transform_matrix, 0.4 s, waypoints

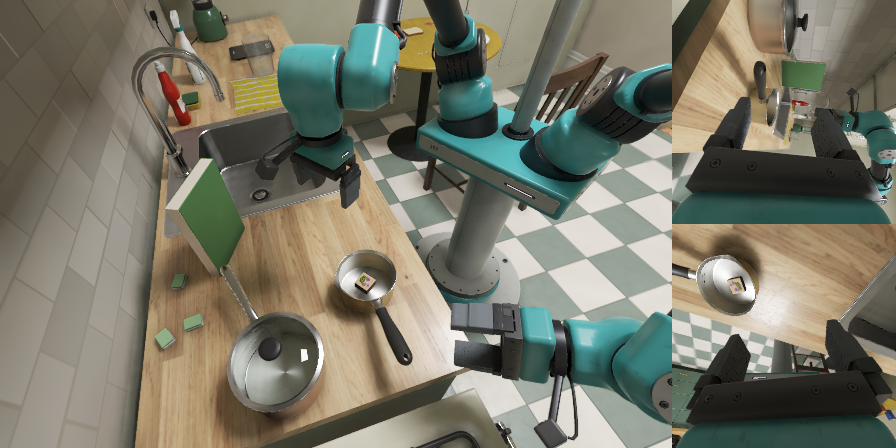R 675 -36 202, 0 0 -100, 16 -99 0, 94. L 697 275 128, 53 -81 -24, -2 -29 96, 75. Camera 920 319 587, -38 -54 -75, -75 65 -8
right matrix: 0.987 0.158 0.003 0.675 0.158 -0.987 0.002 -0.036 0.004 -0.001 -1.000 0.202; gripper: 0.094
left matrix: 0.846 -0.016 0.533 0.697 0.506 -0.290 -0.812 0.275 0.168 0.957 -0.237 0.128; gripper: 0.075

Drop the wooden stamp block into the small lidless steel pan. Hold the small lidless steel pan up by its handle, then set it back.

left matrix: 0.847 -0.017 0.532 0.697 0.505 -0.291 -0.813 0.276 0.169 0.957 -0.238 0.131; gripper: 0.094
